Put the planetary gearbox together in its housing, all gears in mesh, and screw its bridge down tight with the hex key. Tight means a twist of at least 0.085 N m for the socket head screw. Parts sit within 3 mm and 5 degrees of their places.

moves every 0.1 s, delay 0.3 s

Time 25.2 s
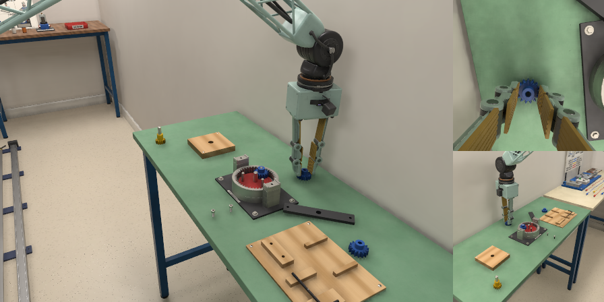C528 R557633476500600500403500478027e463486439

hold
hold
R499491498
R495482496500499500500
R485473489500497500500
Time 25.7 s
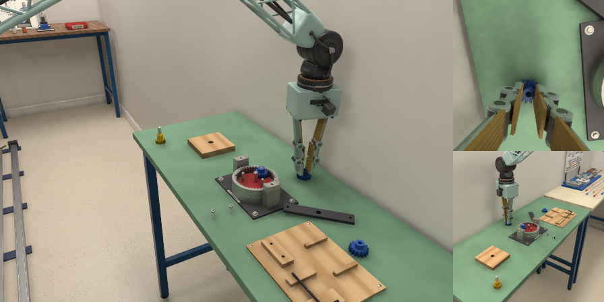C528 R557633476500600500403500478018e463486440

R476473482500496500500
R469473475500496501500
R465477473499497502500
R463483472499497502500
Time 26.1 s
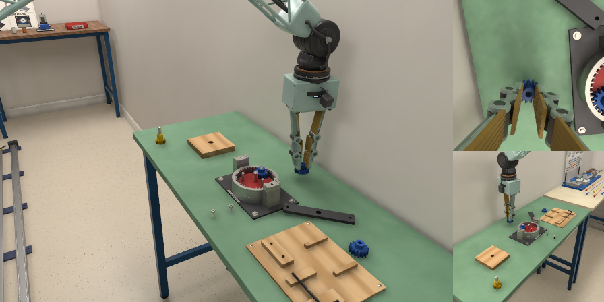C528 R553626473501600501403501475018e460479438

R463486472499496502500
R463491471499496503500
R465496472498496503500
R473503479
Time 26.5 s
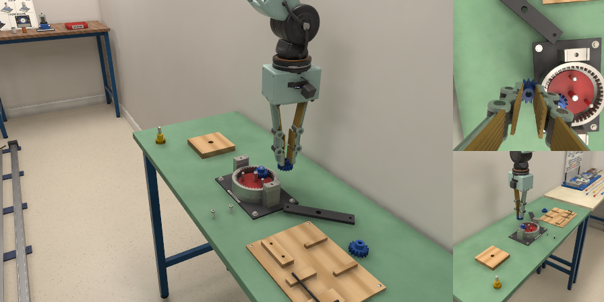C528 R538617462502600501405503470018e450461430

R483507488499498502500
R493507495
hold
hold
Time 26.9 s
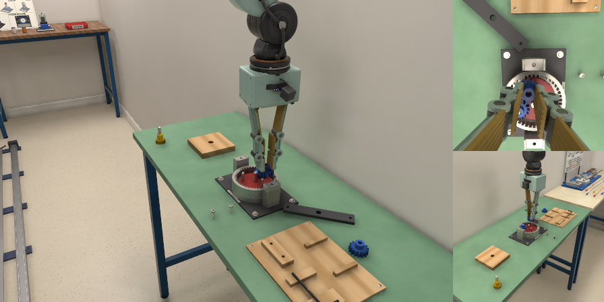C528 R525616451502600501406502466018e442450424

hold
hold
hold
R500501500
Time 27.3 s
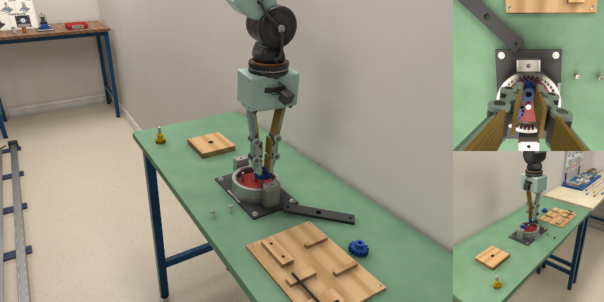C528 R524617451500600500406500465018e443450424

R500502501499499500500
R500504501
R500505501
R500505500
R500505500
R500505500
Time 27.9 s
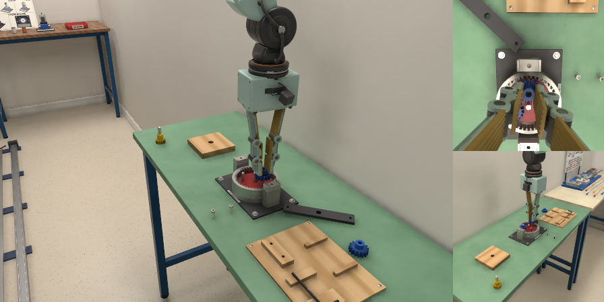C528 R524618451500600500407500464018e443451425

R500505500
R500505500
R500505500
R500505500
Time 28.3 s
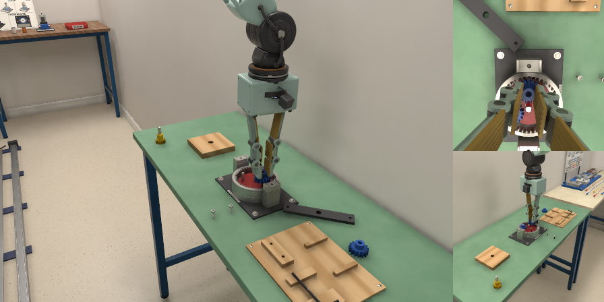C528 R524620451500600499407500464018e444452425

R500505500
R500505500
R500506500
R500506500
